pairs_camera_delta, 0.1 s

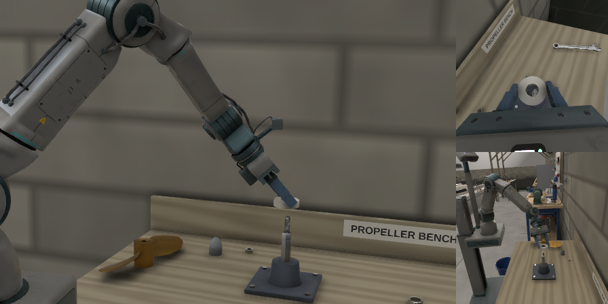R 129 100 1314, 63 74 23, 16 17 -97, 54. Camera 1337, 3 -99 -17

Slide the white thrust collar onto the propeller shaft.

position x=+1 y=+9 z=+0 rotation rx=-0.4 ry=-0.1 rz=+0.3 grip=-9
